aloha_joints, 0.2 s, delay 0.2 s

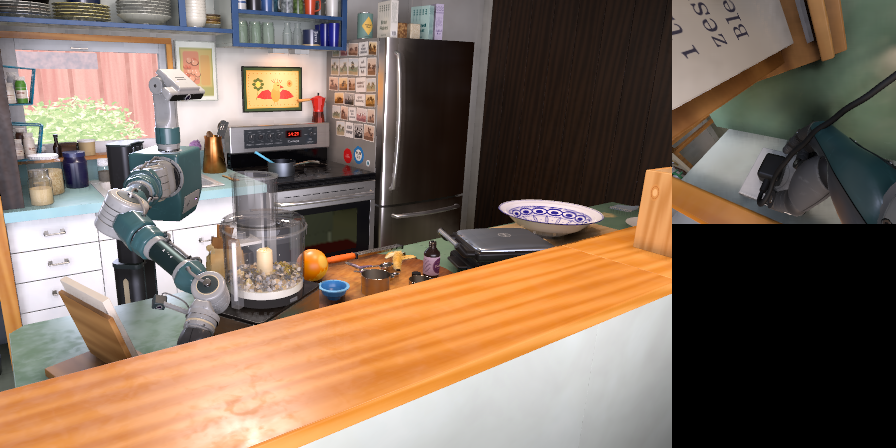R joints 95 79 -122 55 48 -59 -86, 371 -849 75, -6 -100 0, -2 0 -100, 36, tips 15 12 124, 15 82 125, 6 43 74, -10 40 66, -21 39 60. Torso joints 715. Base. Camera 753 -1623 612, -10 96 -27, 99 10 1
[1.656, 1.382, -2.136, 0.967, 0.836, -1.032, -1.502, 0.37, 0.015, 0.012, 0.124, 0.015, 0.082, 0.125, 0.006, 0.043, 0.074, -0.010, 0.040, 0.066, -0.021, 0.039, 0.060, 0.715, 0.000, 0.000, 0.000]

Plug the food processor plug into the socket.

[1.687, 1.469, -2.104, 1.105, 0.744, -0.997, -1.389, 0.37, 0.017, 0.012, 0.124, 0.015, 0.082, 0.125, 0.006, 0.043, 0.075, -0.010, 0.040, 0.066, -0.021, 0.039, 0.060, 0.715, 0.000, 0.000, 0.000]
